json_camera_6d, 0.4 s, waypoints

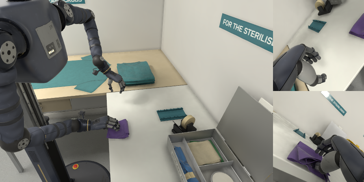R -119 205 1012, 71 53 47, 69 -65 -32, 24, tips 17 27 125, 21 66 125, 4 66 125, -13 66 122, -28 68 109. L -132 -2 1184, 1 83 55, -98 -11 19, 45, tips 15 -17 124, 21 -77 125, 4 -76 125, -12 -77 121, -28 -80 109. Base. Camera 1611, -1 -83 -56
{"right": {"position": [-0.119, 0.205, 1.012], "rotation": [-0.133, -0.552, 0.823, 0.692, -0.646, -0.321], "gripper": 0.024, "thumb": [0.017, 0.027, 0.125], "index": [0.021, 0.066, 0.125], "middle": [0.004, 0.066, 0.125], "ring": [-0.013, 0.066, 0.122], "little": [-0.028, 0.068, 0.109]}, "left": {"position": [-0.132, -0.002, 1.184], "rotation": [-0.221, 0.544, -0.810, -0.975, -0.112, 0.191], "gripper": 0.045, "thumb": [0.015, -0.017, 0.124], "index": [0.021, -0.077, 0.125], "middle": [0.004, -0.076, 0.125], "ring": [-0.012, -0.077, 0.121], "little": [-0.028, -0.080, 0.109]}, "base": [0.000, 0.000, 0.000]}

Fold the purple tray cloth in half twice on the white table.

{"right": {"position": [-0.119, 0.215, 1.005], "rotation": [-0.142, -0.551, 0.822, 0.692, -0.650, -0.316], "gripper": 0.037, "thumb": [0.015, 0.015, 0.125], "index": [0.021, 0.066, 0.125], "middle": [0.004, 0.066, 0.125], "ring": [-0.013, 0.066, 0.122], "little": [-0.028, 0.068, 0.109]}, "left": {"position": [-0.131, -0.001, 1.184], "rotation": [-0.221, 0.543, -0.810, -0.975, -0.113, 0.191], "gripper": 0.044, "thumb": [0.015, -0.017, 0.124], "index": [0.021, -0.076, 0.125], "middle": [0.004, -0.076, 0.125], "ring": [-0.012, -0.077, 0.121], "little": [-0.028, -0.080, 0.109]}, "base": [0.000, 0.000, 0.000]}
